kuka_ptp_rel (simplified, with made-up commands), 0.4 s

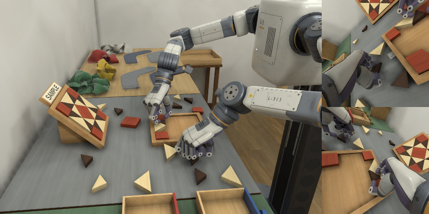R joints 71 25 -88 100 -119 50 -143, 505 67 20, -14 14 -98, 69 72 0, 17, tips 18 25 107, 17 67 108, 6 45 62, -10 42 56, -22 42 51. L joints 56 76 -82 134 31 -62 73, 431 276 8, 0 0 -100, -100 0 0, 13, tips 18 -27 107, 17 -67 108, 6 -44 75, -10 -40 66, -22 -39 59. Torso joints 653. Camera 587 899 475, -8 -90 -43, -100 9 0

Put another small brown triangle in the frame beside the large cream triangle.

R: PTP_REL {A1 0.85, A2 3.77, A3 0.62, A4 15.98, A5 -14.61, A6 14.93, A7 25.23}
R: GRIP(29.1)
R: SET_thumb({thumb_x -1.2, thumb_y -5.0, thumb_z -0.1})
R: SET_index({index_x -0.2, index_y 7.7, index_z -1.0})
R: SET_middle({middle_x 0.0, middle_y -0.3, middle_z 8.0})
R: SET_ring({ring_x 0.5, ring_y -1.8, ring_z 5.8})
R: SET_little({little_x 0.7, little_y -3.1, little_z 7.4})
L: PTP_REL {A1 5.69, A2 -3.28, A3 3.39, A4 0.16, A5 10.53, A6 -1.25, A7 -11.80}
L: GRIP(0.0)
L: SET_thumb({thumb_x -0.5, thumb_y -4.8, thumb_z -2.7})
L: SET_index({index_x 1.2, index_y 3.8, index_z -2.7})
L: SET_middle({middle_x 0.0, middle_y 0.1, middle_z -2.7})
L: SET_ring({ring_x 0.1, ring_y 0.0, ring_z -2.4})
L: SET_little({little_x 0.8, little_y 0.0, little_z -3.0})
